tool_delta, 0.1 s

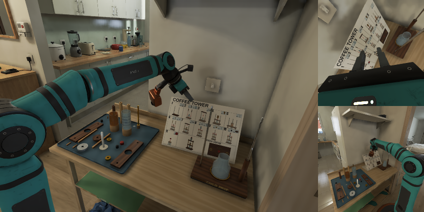R 162 326 775, 62 76 21, 26 6 -97, 34. Base. Camera 676, 2 44 90, 100 -4 0

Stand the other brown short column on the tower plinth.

R455454485500501501503 B500500500
